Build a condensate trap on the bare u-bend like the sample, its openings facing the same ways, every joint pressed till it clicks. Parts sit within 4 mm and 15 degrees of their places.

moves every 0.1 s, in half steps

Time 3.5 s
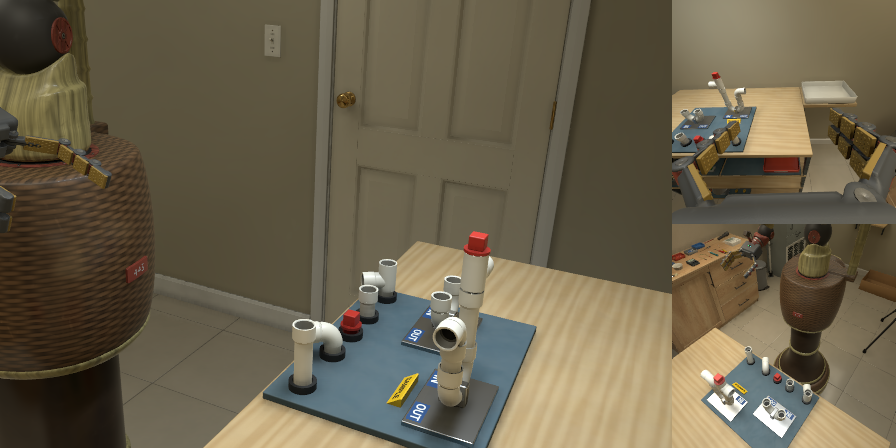C520 R425565426584537460458498409132e373440484

R499496504500500500460
R512504510502496502460
R531518518502488509460
R554534528505480515500
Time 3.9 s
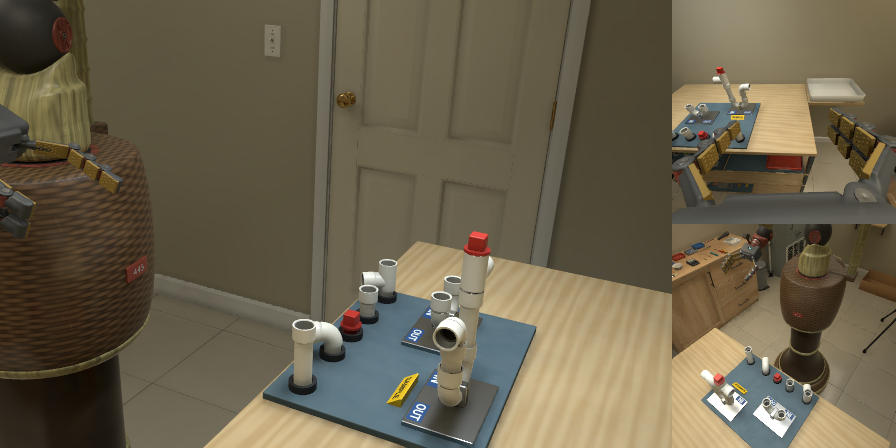C520 R428567428585540464462498408131e374440483

R574548538507474520500
R584554542506472521460
R585556544506470523460
R583556544506470523460
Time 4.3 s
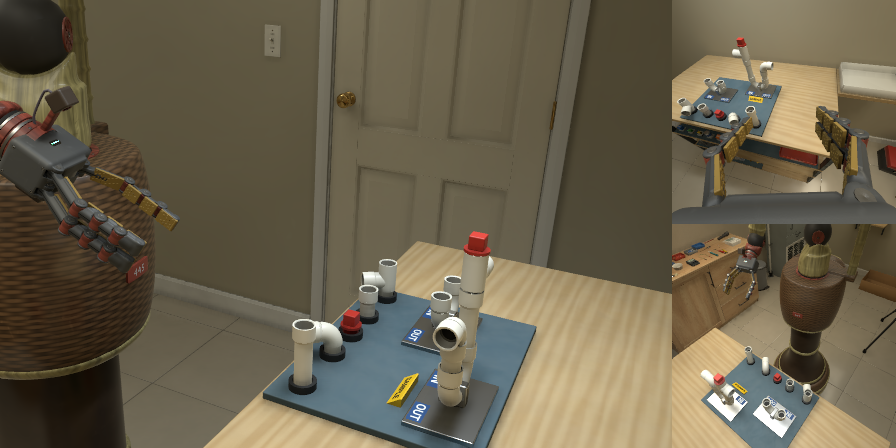C520 R446578436583554484481499402101e385442478

R583554546504470523460
R581554546501470525464
R581556544500470524500
R584556542500470524500
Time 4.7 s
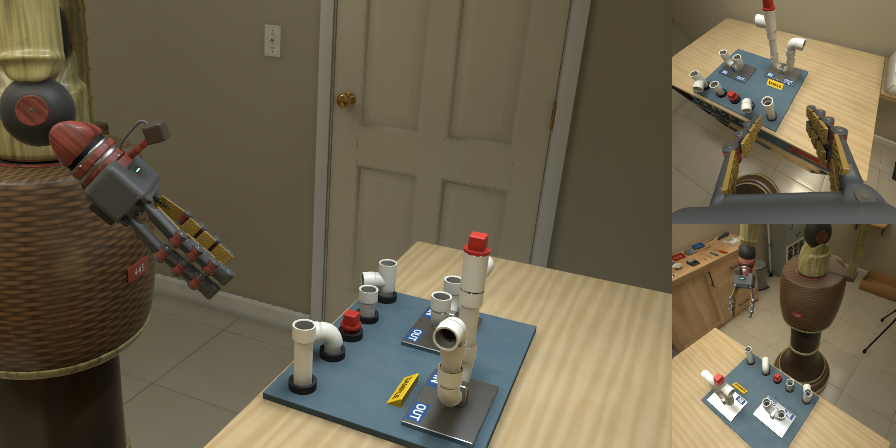C520 R467593446571570504507499400068e400445474

R584556542498470524500
R582554542496470522500
R580554541496470522500
R571546536494474519500
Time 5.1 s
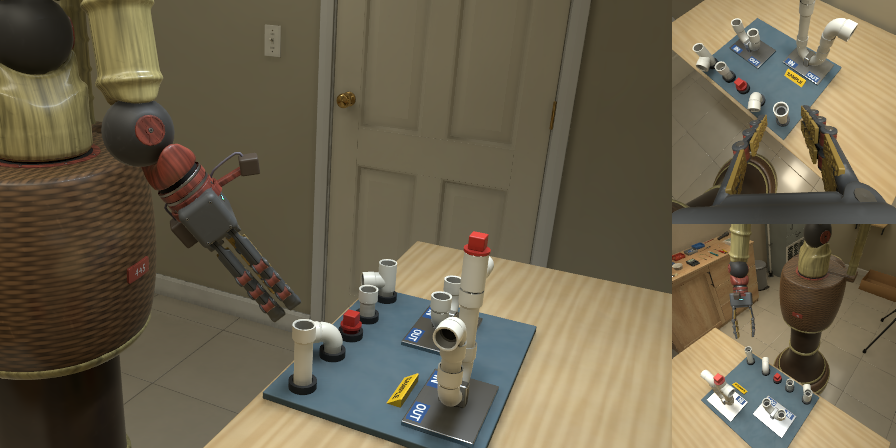C520 R485606454556581517529500404056e419451471

R554534526495480513500
R529518518497488507500
hold
R498496502
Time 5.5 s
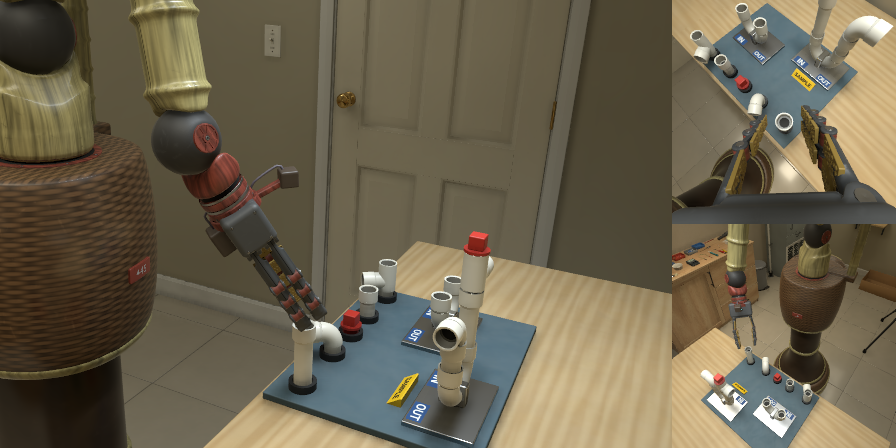C520 R492610457550585519536500407056e428454472

hold
hold
R500498502
hold
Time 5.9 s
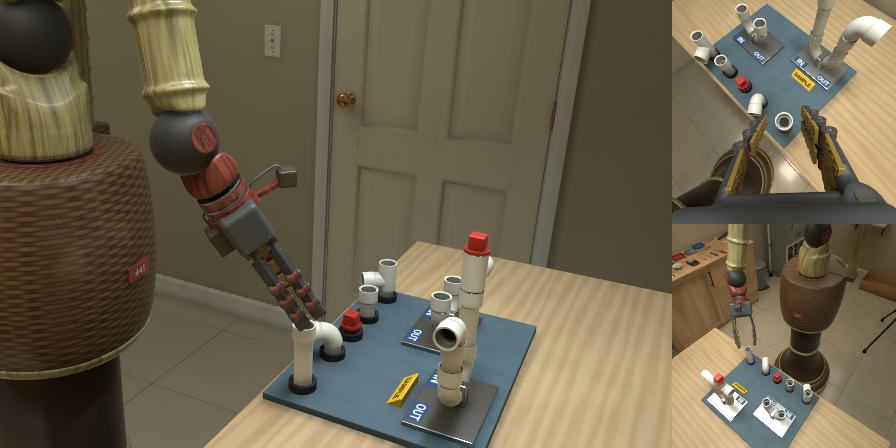C520 R491610457550584519536500407056e428454471

R499494504
R497494504
hold
hold
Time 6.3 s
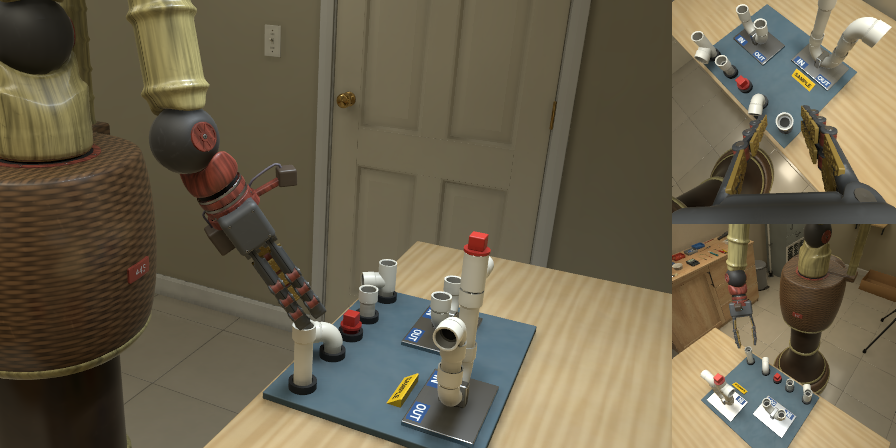C520 R491609457550584519536500407056e428454472

hold
R501512504
R505526507498500500488
R507538507
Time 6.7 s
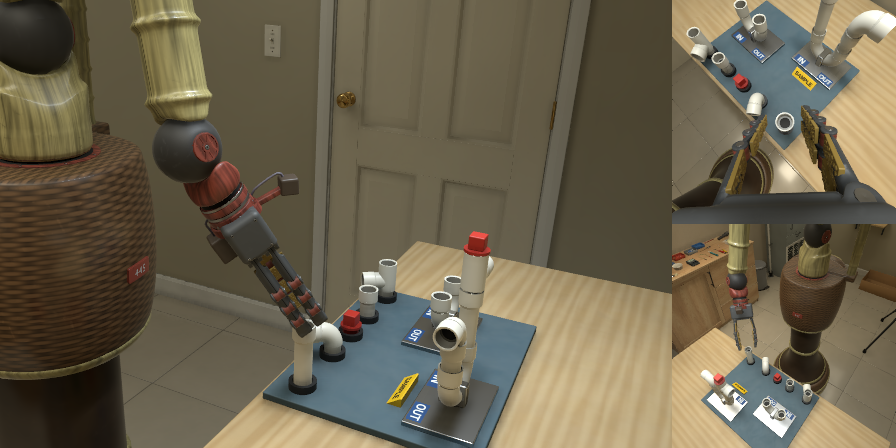C520 R492613458550584519536499407056e430456471

R505542505500500500480
R501536504
R499526504
R500512502
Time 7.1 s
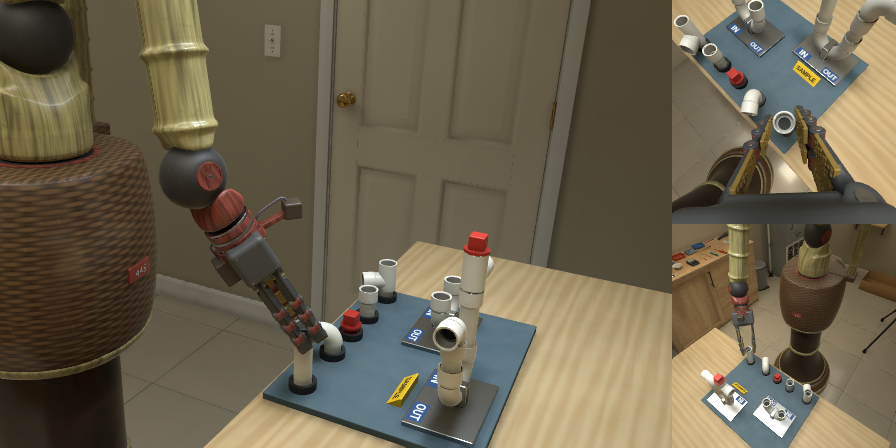C520 R493621458550584519536500407035e433463469

hold
hold
R498496502498500500464
hold
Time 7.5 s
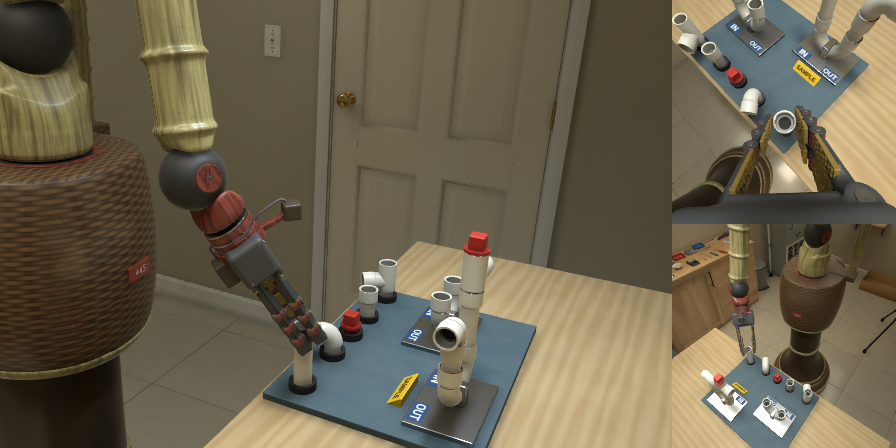C520 R493621458550584519536499407036e434464469

hold
hold
hold
hold
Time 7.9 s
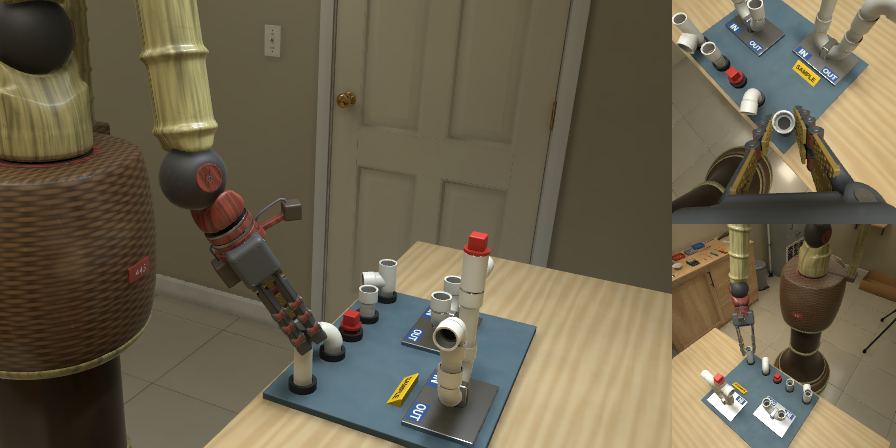C520 R493621458550585518536499407032e433464469

hold
hold
hold
hold
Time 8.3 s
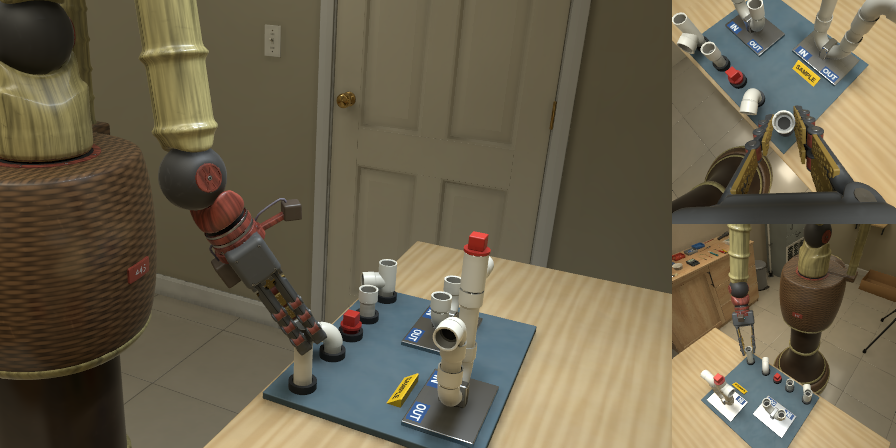C520 R493621458550584518536499407032e433464469

hold
hold
R500472502
R503444507
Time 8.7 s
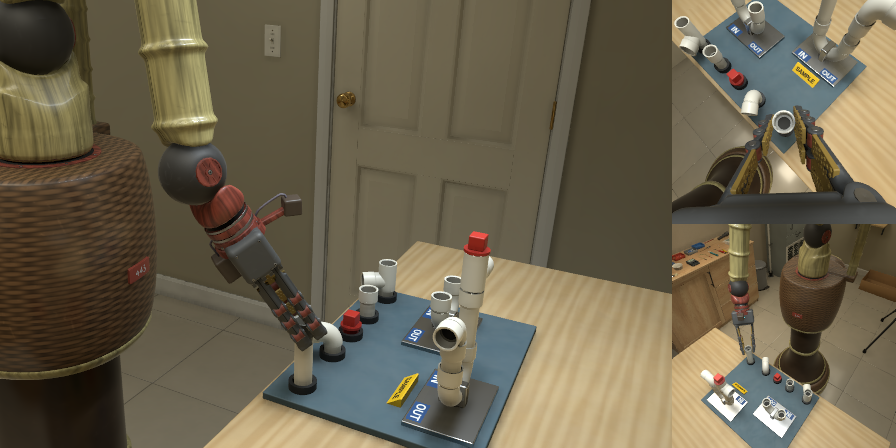C520 R493618458551584518535499406031e433462469

R520428522500500500500
R541430540
R565446557
R577462565
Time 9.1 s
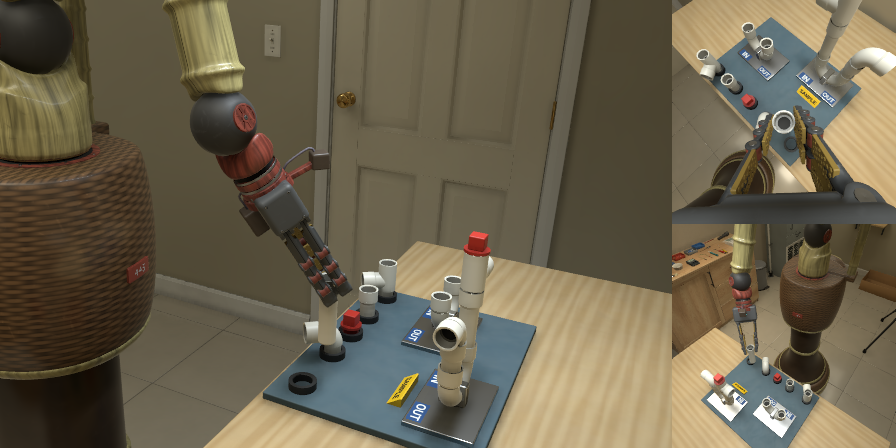C520 R504605468550585518535499406031e433452479

R583472568
R581470568
R579470568
R577472567
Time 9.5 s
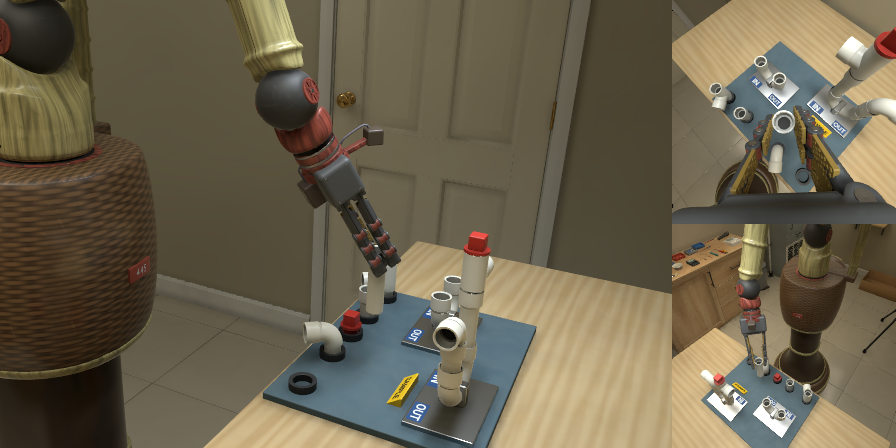C520 R520600481550585518535499407031e440450490

R579474568
R581476568
R581478568
R579482568
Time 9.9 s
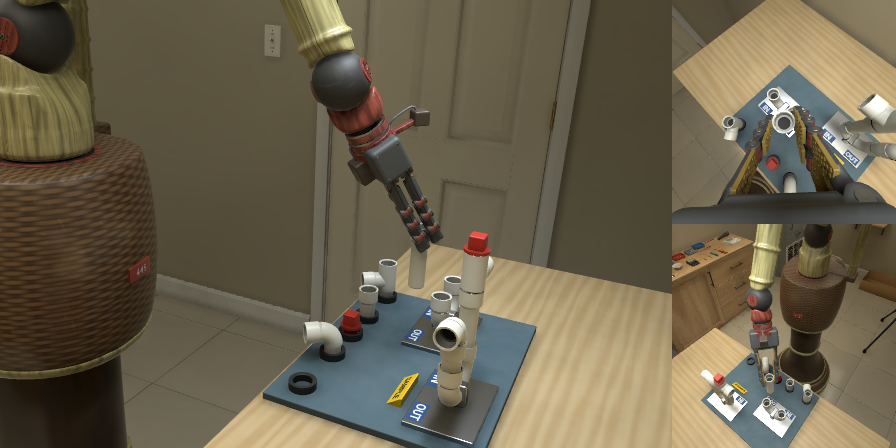C520 R538596496550585518535500406031e447450500

R579482566
R576486563
R558496548
R535506531
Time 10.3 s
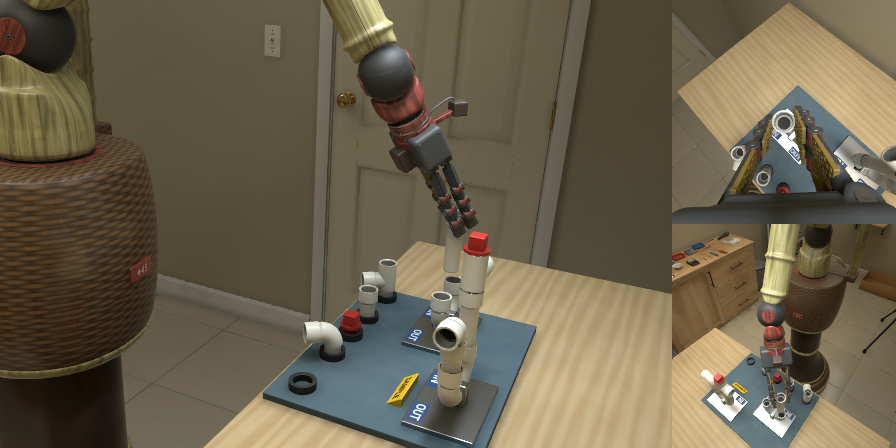C520 R555595511550585519536500407031e456452507

R514506513
hold
hold
hold
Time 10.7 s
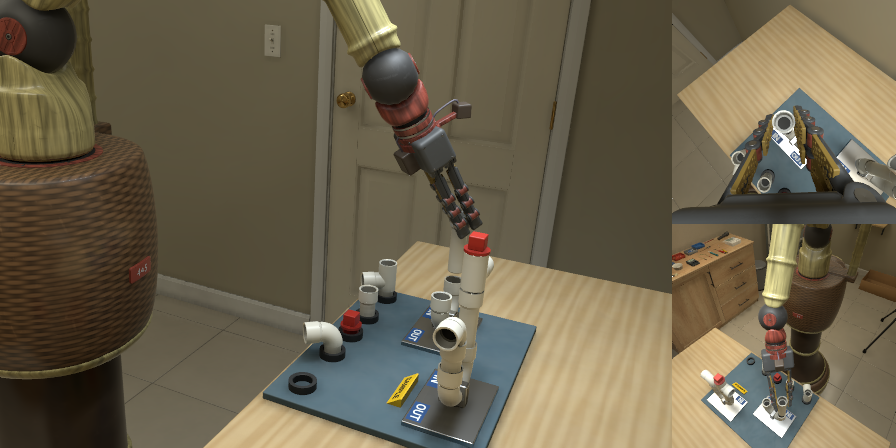C520 R556595511550584519535500407031e457454508

hold
R496498499
R494498497
hold
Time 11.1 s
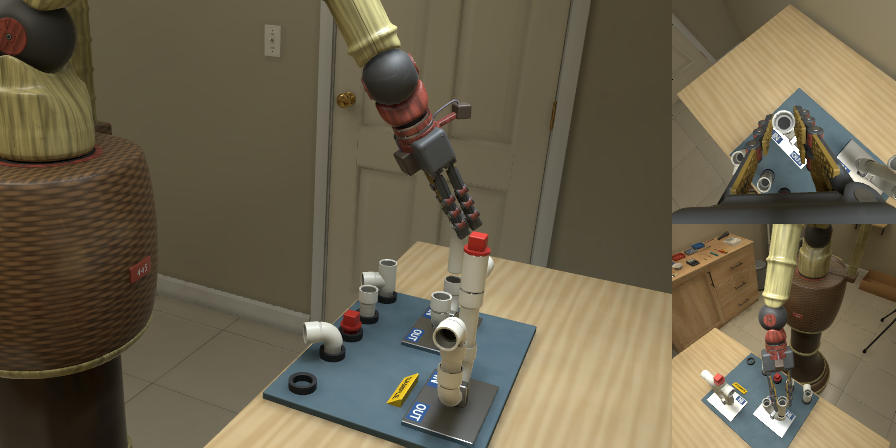C520 R556595511550584519536500407031e457454508

R494496497
hold
hold
R494508497
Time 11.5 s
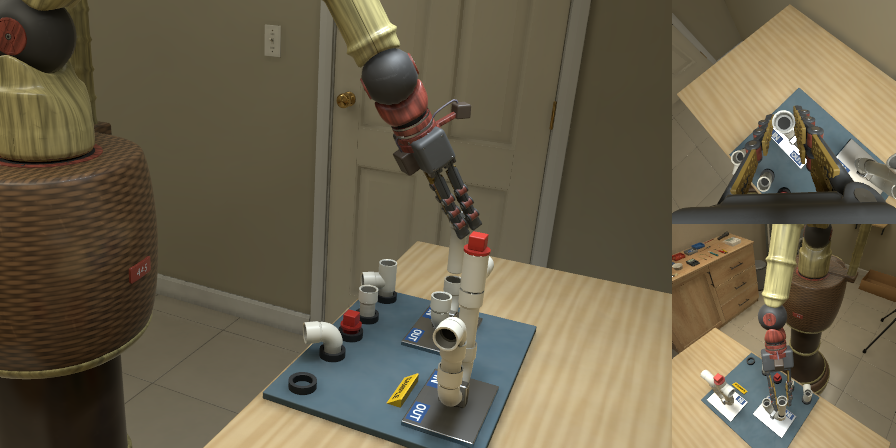C520 R556595511550584519536500407031e457454508

R494520497502500500500
R494524497
R496520497
R496524499
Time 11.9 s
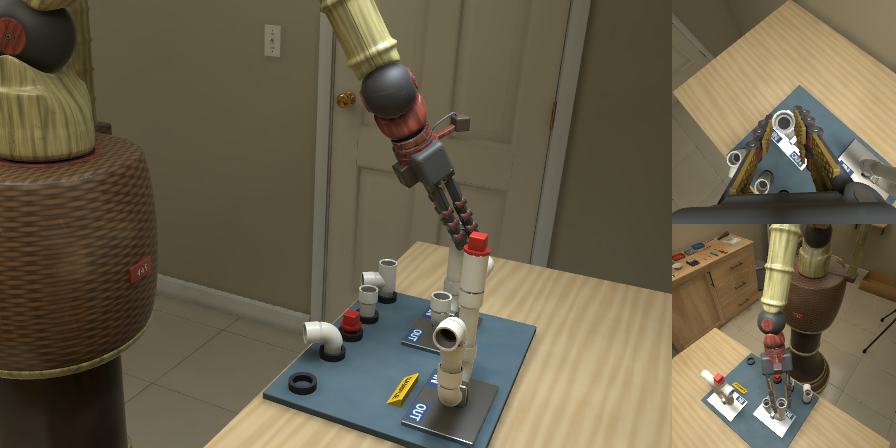C520 R556601510550584520536500407032e459457507

R494532501
R494534501500500502500
R489536502
R486552501499500504500
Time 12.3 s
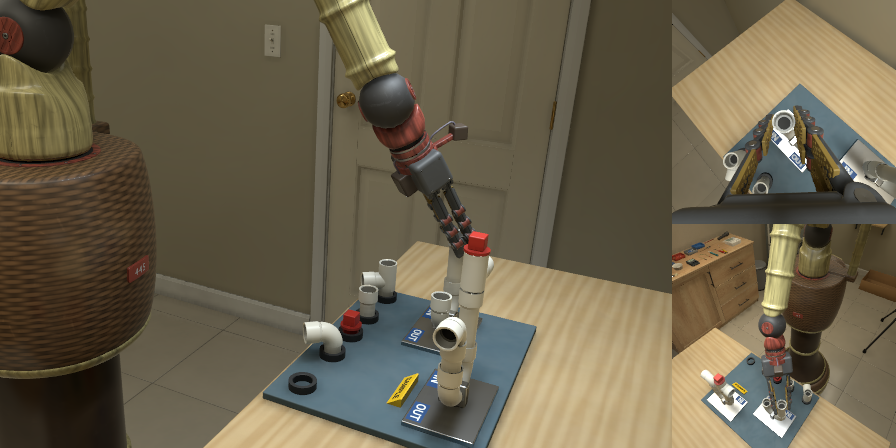C520 R556604511551584519536500407031e461460507

R483562503
R485564503
R485564503498500510500
hold
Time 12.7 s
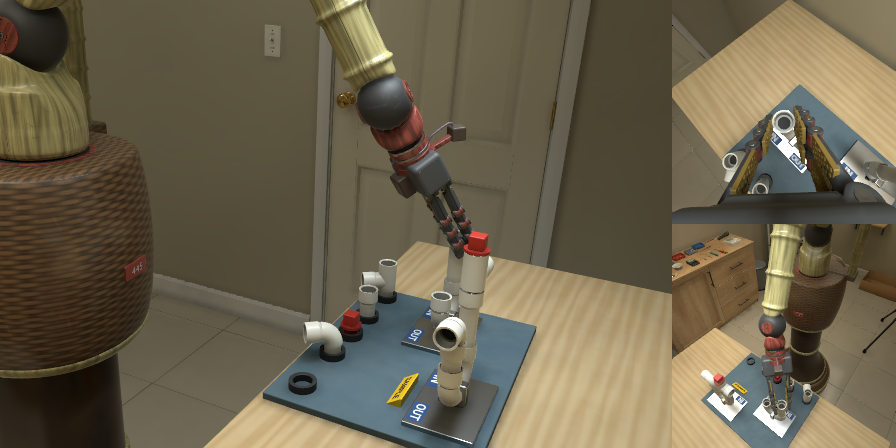C520 R556604511552583519536500407032e462462507

hold
hold
R487544504499500508500
R489526502
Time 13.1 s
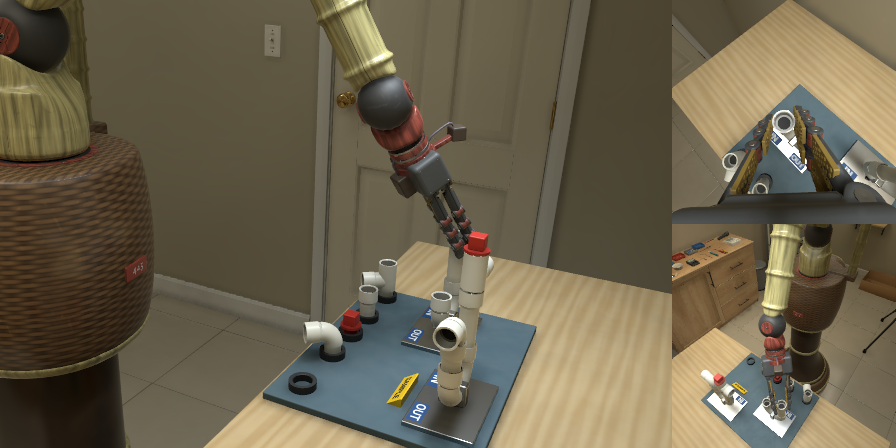C520 R556604511552583519536500407031e461462507

R491510502499500506500
R491498502
R491492502500500502500
R493488503500500500500
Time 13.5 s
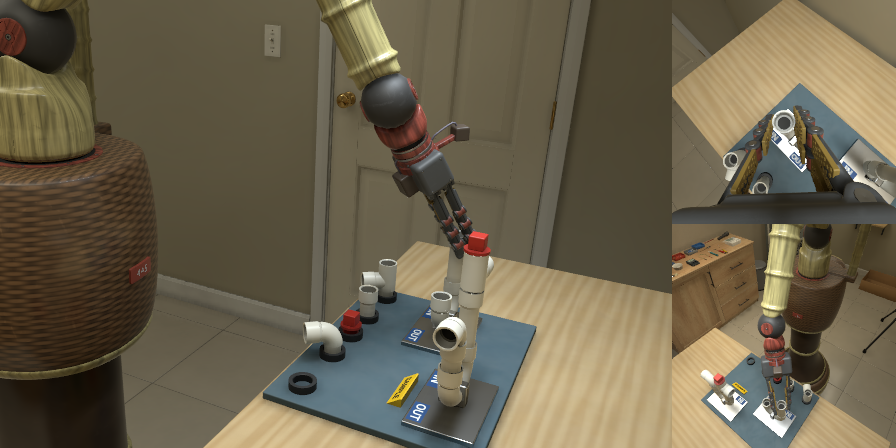C520 R556604510550584519535500406031e460460507

hold
hold
hold
hold
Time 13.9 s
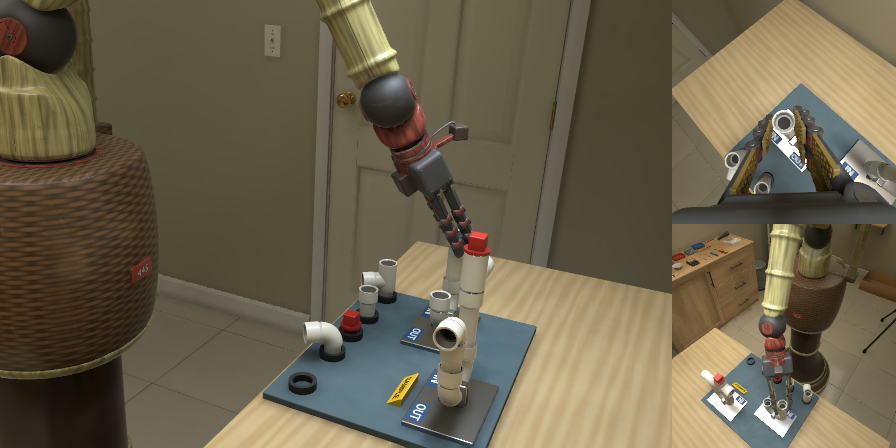C520 R556604511550584520536501407031e460460507

hold
hold
R494490497498500500517
hold
R494490499
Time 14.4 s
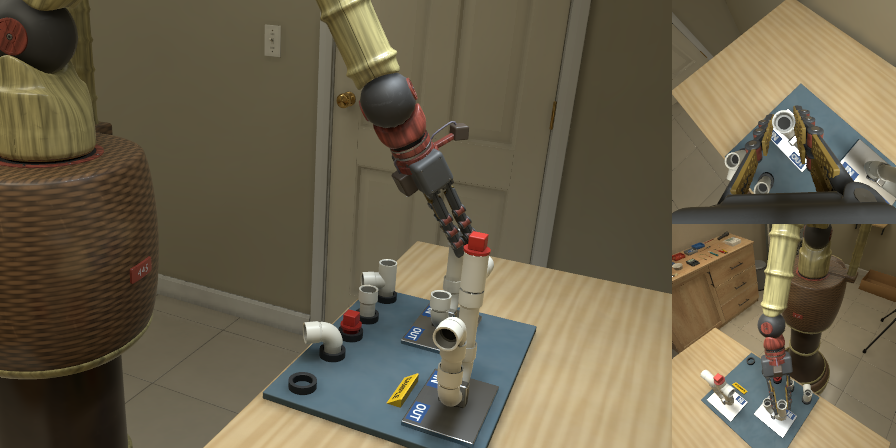C520 R556603511550584520536501407033e460459507

hold
hold
hold
hold
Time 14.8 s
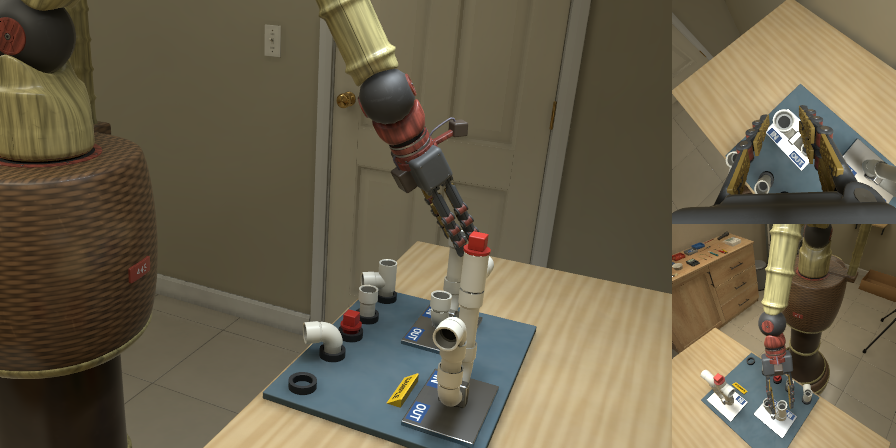C520 R556602511550584520535500407049e460459507

hold
hold
hold
hold
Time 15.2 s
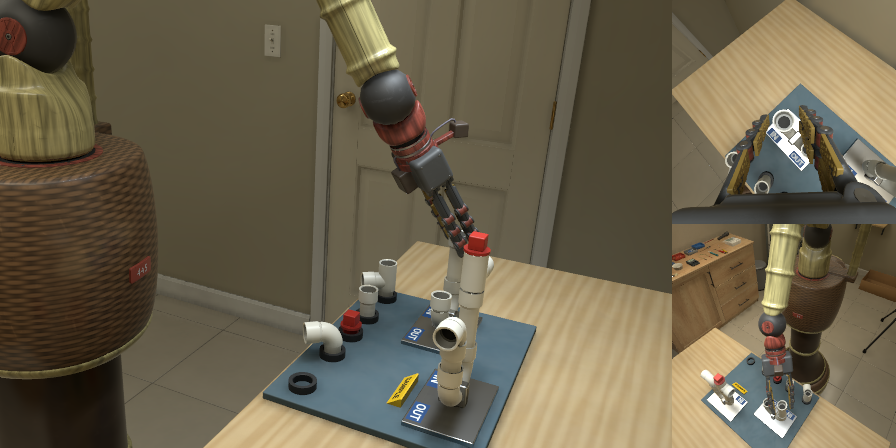C520 R556603511550584519535500407049e460459507

R493476497
R484454497
R466448510499500504500
R444464528497498507508
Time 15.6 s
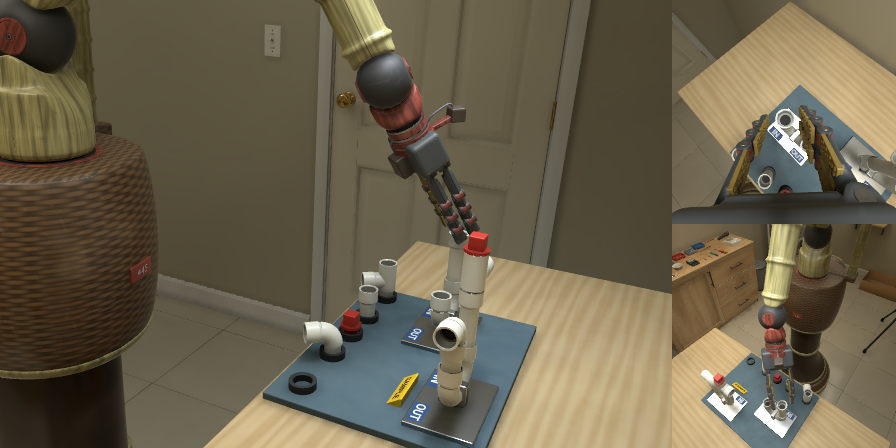C520 R552596511549585519535501406049e455452508

R435500545496496509500
R433536555496498511500
R434556557496498511500
R435558555496496511500
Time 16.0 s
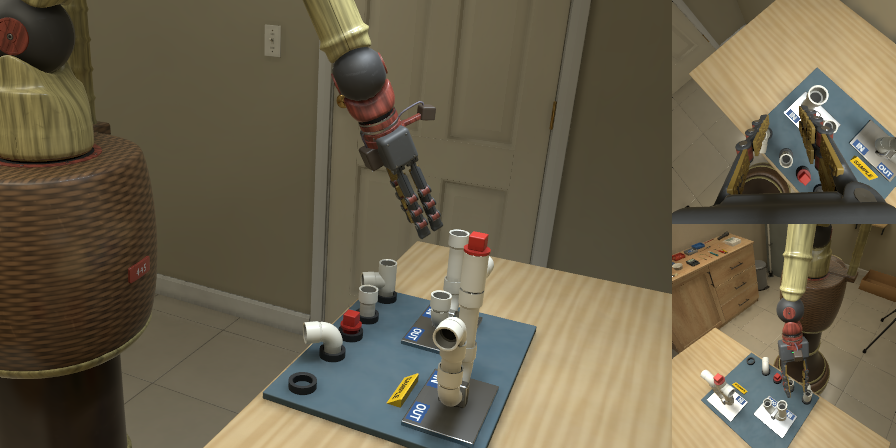C520 R539601522543589517537500407052e453451515

R436558551496496511500
R441558546496498509500
R460554529497498507500
R479542512
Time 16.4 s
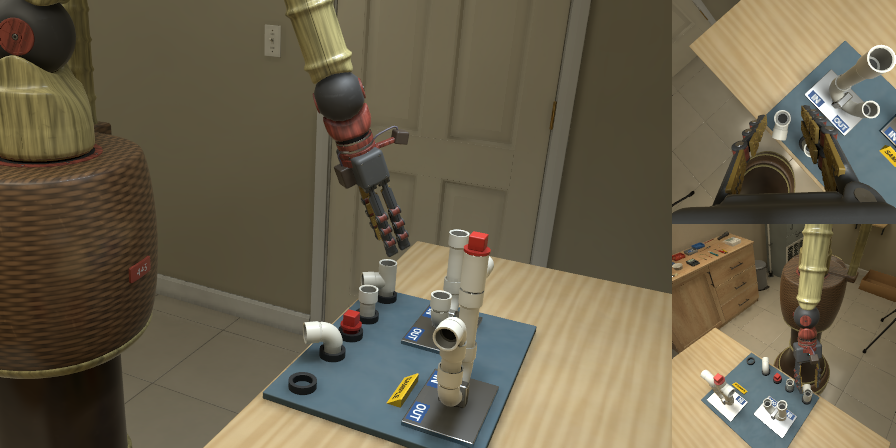C520 R529612532536592515539500408057e455457521

R491524502
hold
hold
hold
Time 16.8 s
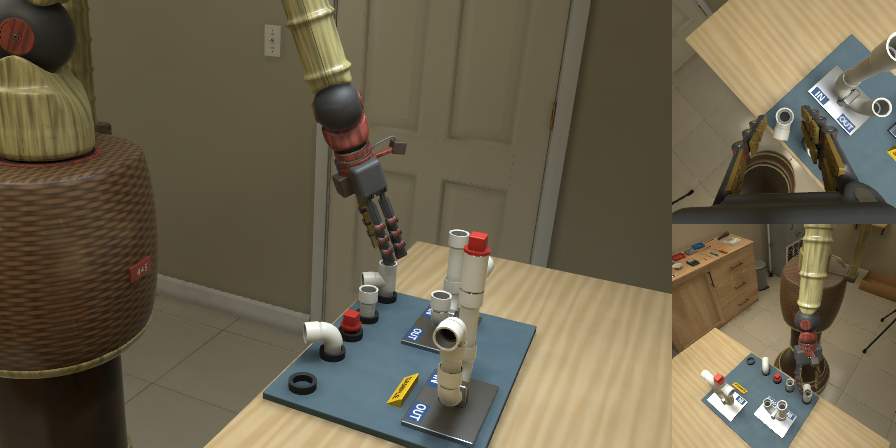C520 R527617532535592515539500408057e455460521

R502520502500500500488
R509544504500500500480
R507554503
R504544501
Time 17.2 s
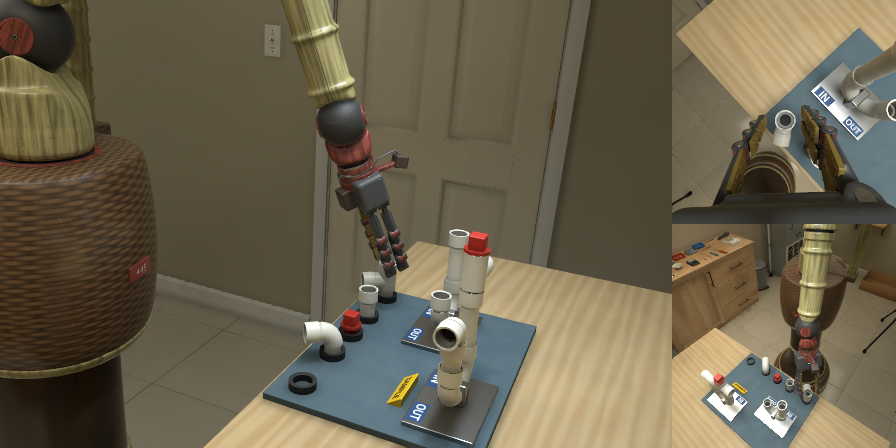C520 R529624533535592515539500408057e458467522

R498522498
R496502497
hold
R496496499500500500464
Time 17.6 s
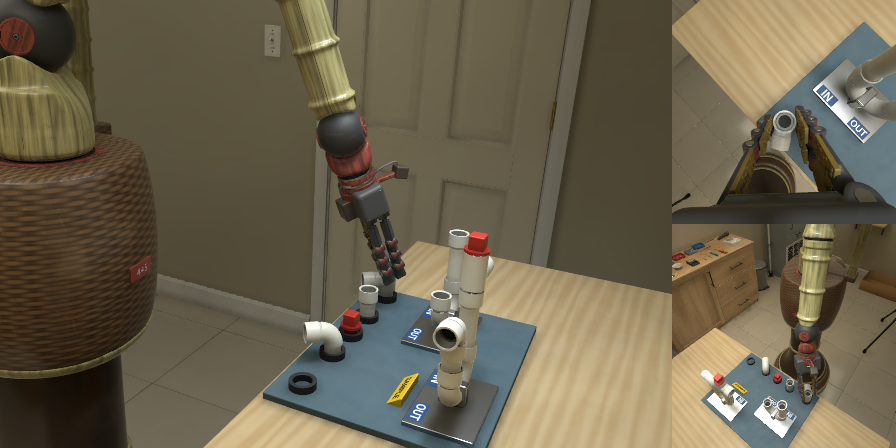C520 R529628533535592515539500408037e458470522

R498498500
hold
hold
hold
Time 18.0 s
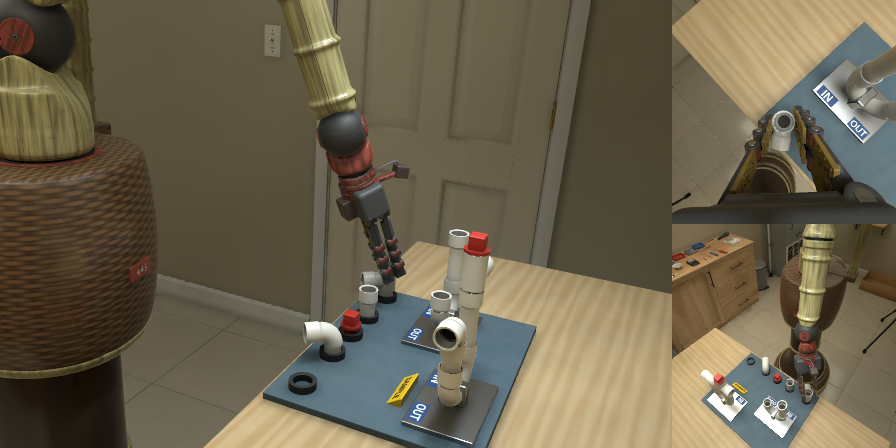C520 R530628533535593515539500408032e459470522

hold
hold
hold
hold
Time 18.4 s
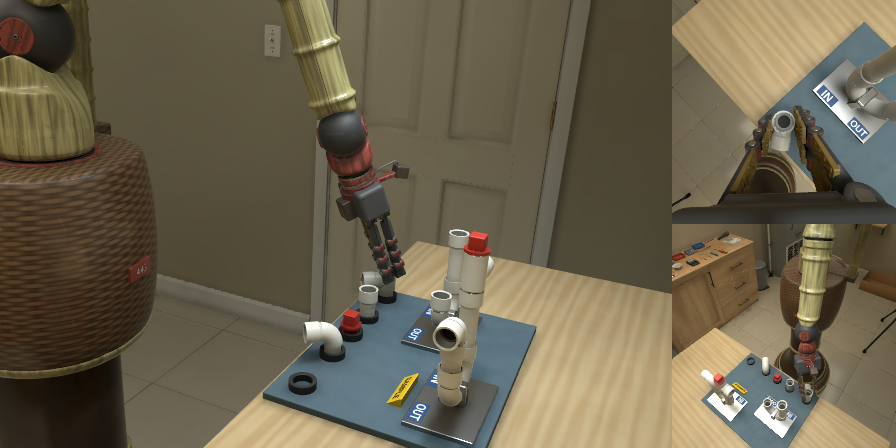C520 R530628533535592515539500408032e459470522

hold
R496474499
R498448498500504498500
R501430496500516498500
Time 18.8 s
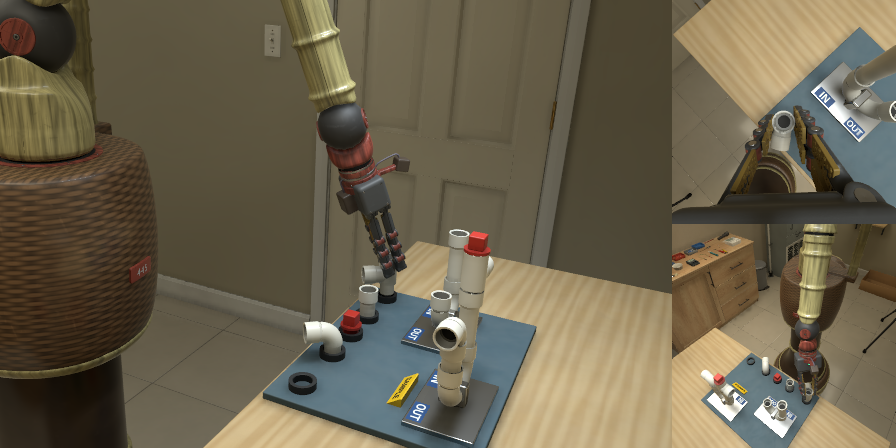C520 R530623533536592515538500407032e457466522

R500432492500528498500
R504444491500534498500
R506458491500536498500
R506470491500538500500
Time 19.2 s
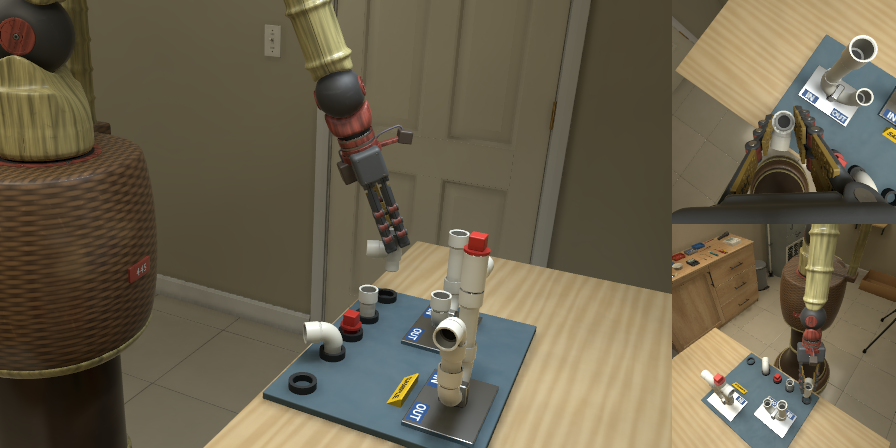C520 R531612532539592508519500402032e452456524

R504472489500538500500
R504474489500538500500
R502474488500538502500
R502474490500538502500
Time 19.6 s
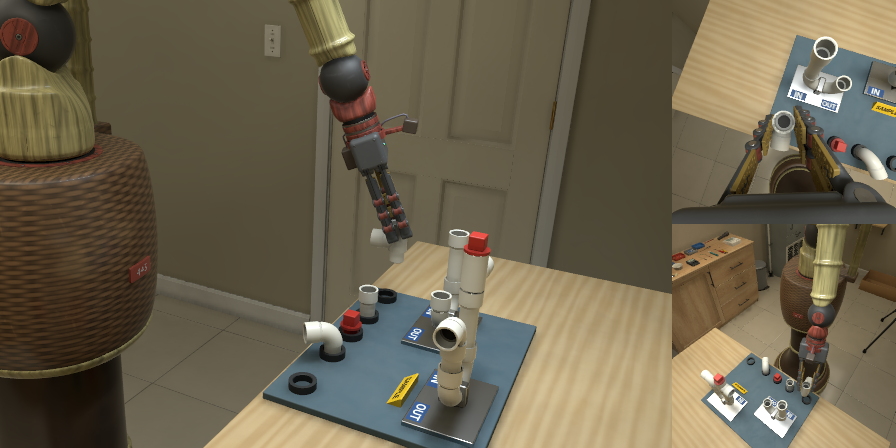C520 R533606530539592495487501401032e452452527

R502476490500538500500
R504474491500538500500
R504472489500538500500
R504474489500536502500
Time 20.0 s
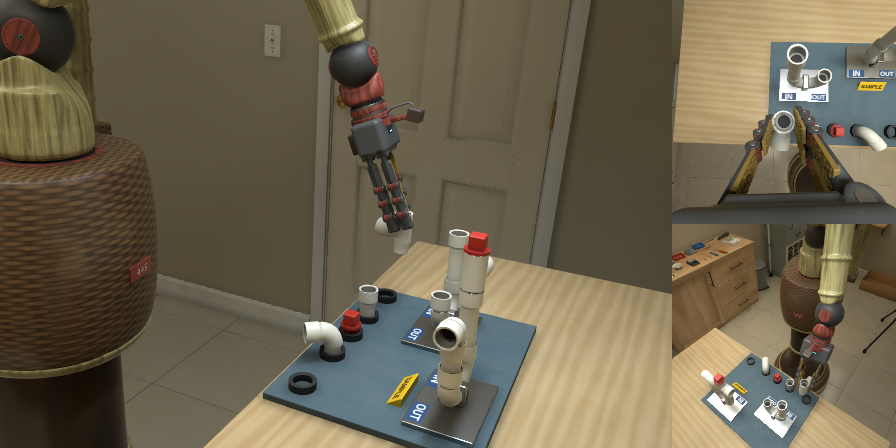C520 R534601528535592485459501409032e452449530

R504474491500536502500
R506472491500538500500
R506472489500538500500
R507472487500538500500
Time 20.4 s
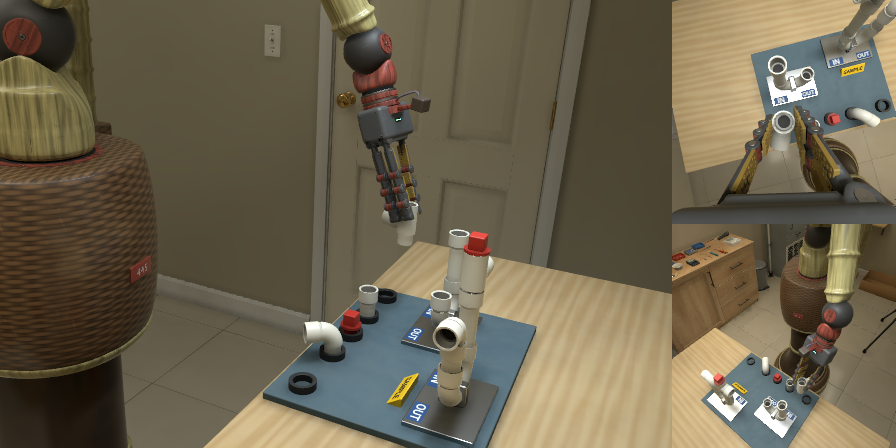C520 R536596526530593477438501422032e452448532

R507472487500538500500
R510472488500536500500
R510472488500536500500
R512472488498538500500
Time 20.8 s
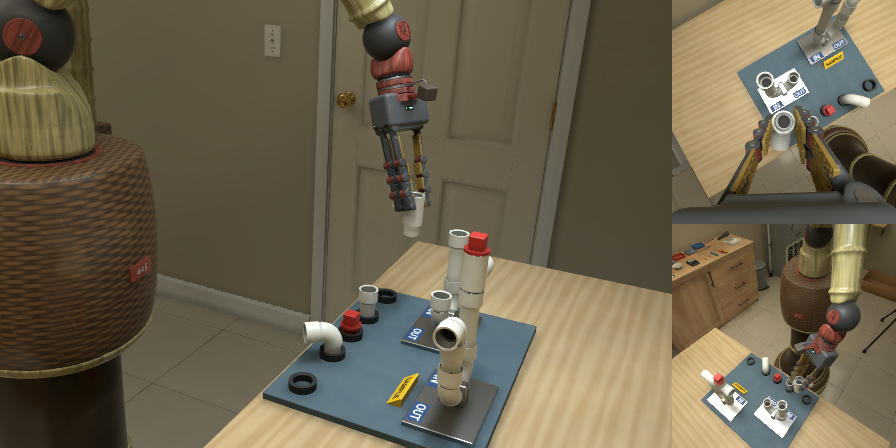C520 R538591524522593470419501442032e453448532

R515470486498538500500
R515470485500538500500
R517470483500538498500
R524468482500538498500
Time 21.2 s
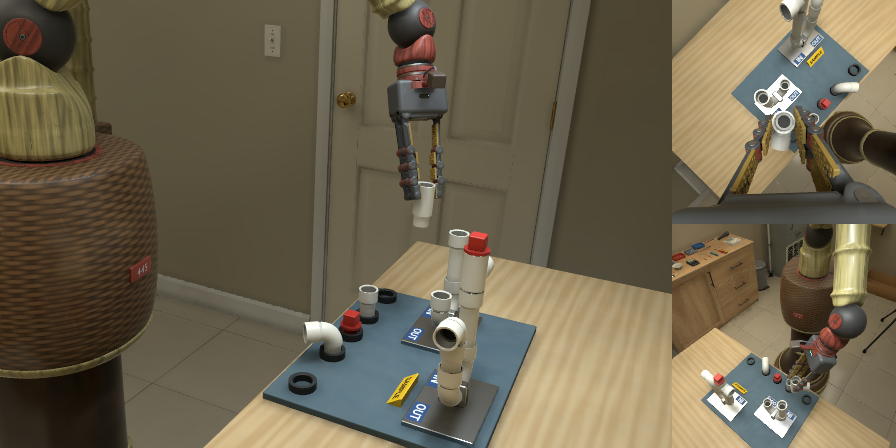C520 R542585521512593465404501471032e456450532

R528468479500536500500
R537468476500536500500
R542470473498538500500
R542478473498538500500
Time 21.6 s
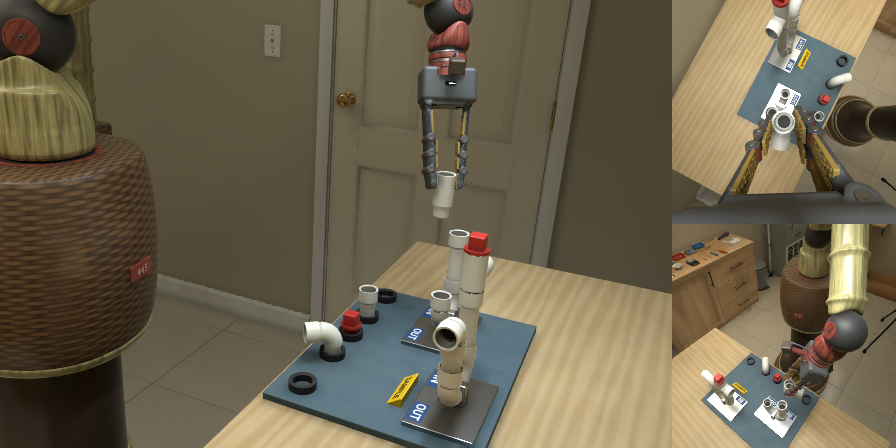C520 R550579516501593463400500499032e462455530

R537490476500534498500
R525510484500528498500
R510522492498518498500
R499518496498508498500
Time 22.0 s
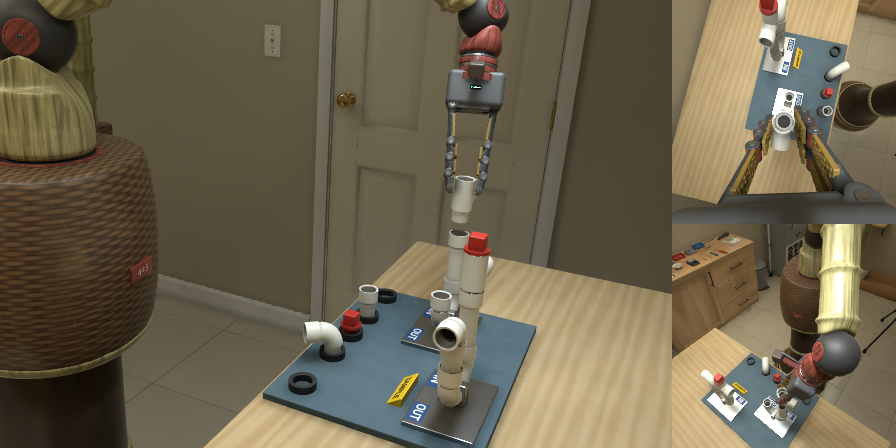C520 R557581512493593464402501520032e470464529

hold
hold
R496496499500500500500
hold
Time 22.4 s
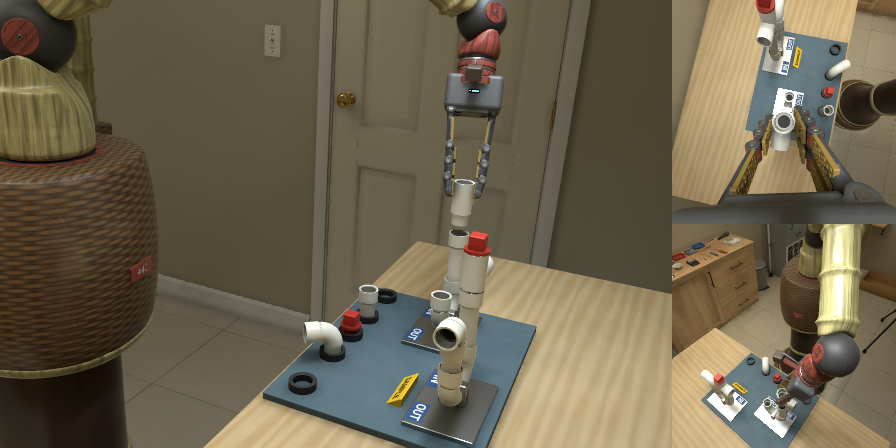C520 R556581512494593464402502521032e470464529

hold
R496506499
R494516499500498498500
R494522499
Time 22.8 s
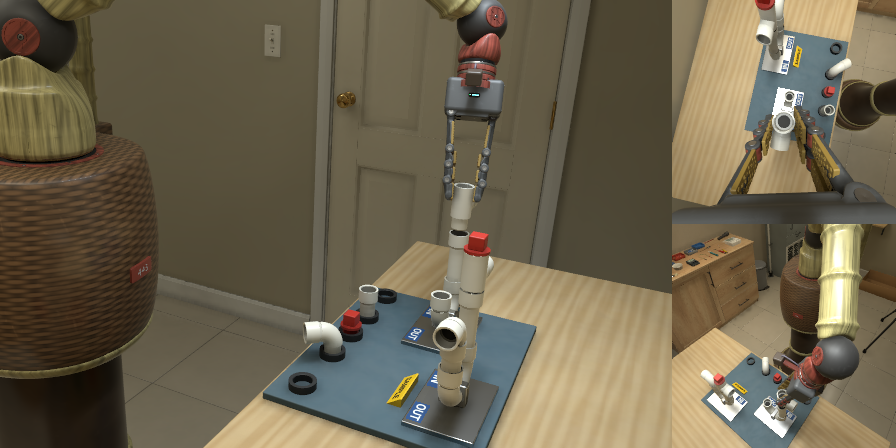C520 R557584513494593463402502521032e470465529

R496520499
R496524499
R494534499
R490538498
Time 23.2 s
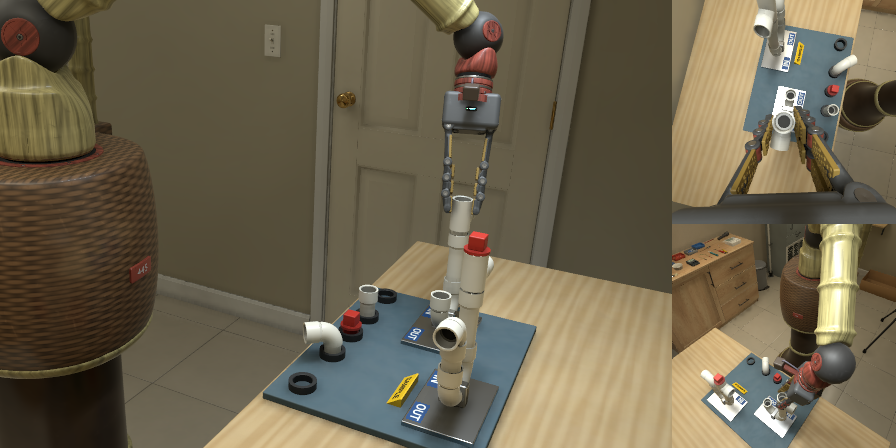C520 R557590513495593463402502520032e472467529

R486536497502500498500
R482548497
R480560496504500501500
R480562496
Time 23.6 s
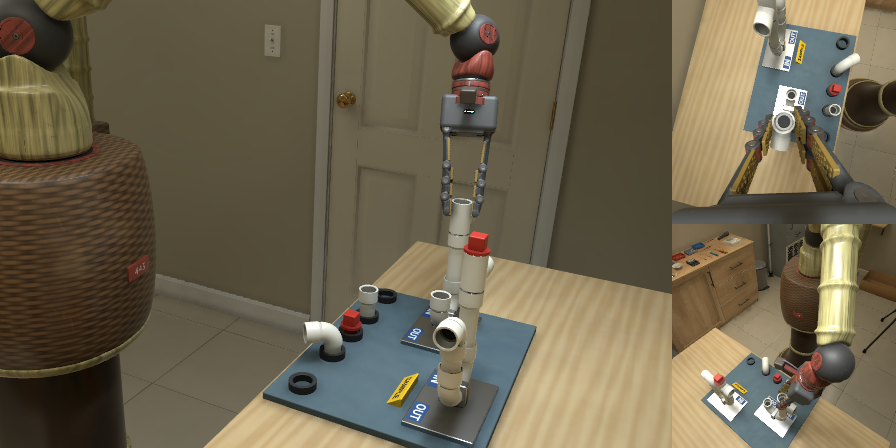C520 R556590513496593463402504520032e473468529

hold
hold
R482544497503500505500
R486528497
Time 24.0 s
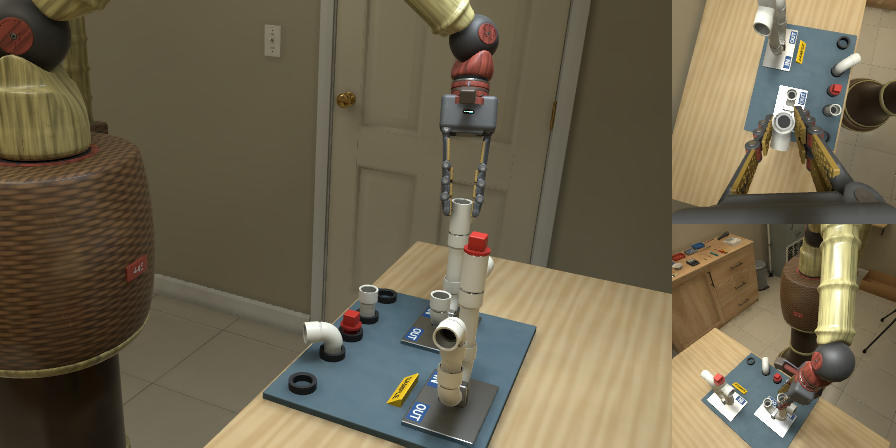C520 R557590513497593463402504520032e473469529

R490512498
R492498499501500504500
R492494500
R494490501
